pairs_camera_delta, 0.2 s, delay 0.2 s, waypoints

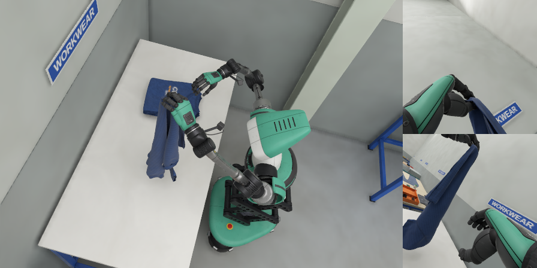R -4 -207 1718, -62 67 40, -54 0 -84, 60, tips 15 10 124, 21 84 126, 4 84 125, -13 85 121, -27 87 110. L -109 -134 1217, -63 -54 56, 7 68 73, 0, tips 15 -37 126, 21 -52 126, 9 -52 127, -12 -47 122, -28 -49 109. Base. Camera 2623, 12 -52 -85

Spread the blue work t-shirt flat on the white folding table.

R: position x=-1 y=+0 z=+0 rotation rx=-0.1 ry=+0.0 rz=-0.3 grip=+1 thumb thumb_x=+0 thumb_y=+0 thumb_z=+0 index index_x=+0 index_y=+0 index_z=+0 middle middle_x=+0 middle_y=+0 middle_z=+0 little little_x=+0 little_y=+0 little_z=+0 | L: position x=-2 y=+1 z=+0 rotation rx=+0.1 ry=+0.0 rz=+0.3 thumb thumb_x=+4 thumb_y=-37 thumb_z=-18 index index_x=-1 index_y=+18 index_z=-9 middle middle_x=-4 middle_y=+13 middle_z=-8 ring ring_x=+0 ring_y=-1 ring_z=+0 little little_x=+0 little_y=+0 little_z=+0 | base forward=+0 left=+0 turn_left=+0.0
